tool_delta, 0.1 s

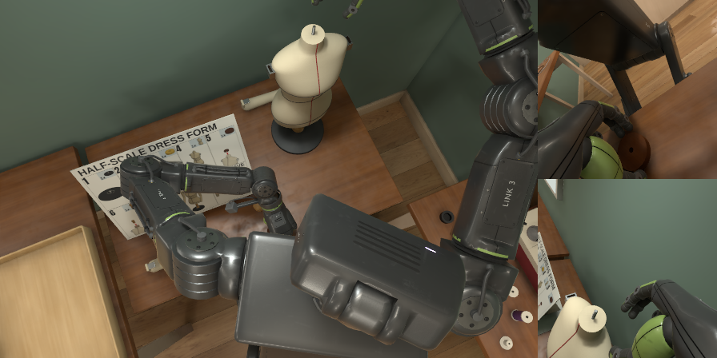R 113 582 494, -18 97 -17, -86 -7 51, 46, tips 15 16 125, 23 78 126, 7 76 126, -10 40 66, -22 39 59. L 6 1094 127, 0 100 0, -42 0 91, 54, tips 15 -12 125, 24 -82 126, 6 -80 125, -10 -40 66, -22 -39 60. Base. Camera 1109, -1 97 26, 100 1 0

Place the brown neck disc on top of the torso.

R456475504488525519495t500504500i500497500m500498499r501500499l500500500 L500500500500500500492t500496500i500504500m500505500r500500500l500500500 B500500500
